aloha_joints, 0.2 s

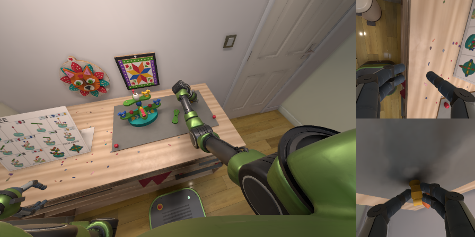R joints -3 39 64 -49 -105 -45, 747 -308 45, 47 -32 -82, 65 76 7, 12, tips 0 -13 146, 12 15 147, -12 16 147. L joints 75 4 134 56 -107 137, 294 530 121, 26 -1 -97, 97 -3 26, 39, tips 0 29 146, 12 -27 146, -12 -27 146. Torso joints 571. Base. Camera 105 -18 718, 58 -16 -80, -26 -97 0
[1.302, 0.075, 2.330, 0.984, -1.870, 2.393, 0.31, 0.000, 0.029, 0.146, 0.012, -0.027, 0.146, -0.012, -0.027, 0.146, -0.061, 0.681, 1.116, -0.851, -1.824, -0.777, 0.09, 0.000, -0.013, 0.146, 0.012, 0.015, 0.147, -0.012, 0.016, 0.147, 0.571, 0.000, 0.000, 0.000]

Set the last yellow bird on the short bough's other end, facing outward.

[1.303, 0.075, 2.330, 0.984, -1.871, 2.393, 0.31, 0.000, 0.029, 0.145, 0.012, -0.027, 0.146, -0.012, -0.027, 0.146, -0.067, 0.645, 1.285, -0.866, -1.860, -0.852, 0.00, 0.000, -0.008, 0.144, 0.012, 0.010, 0.145, -0.012, 0.012, 0.145, 0.571, 0.000, 0.000, 0.001]
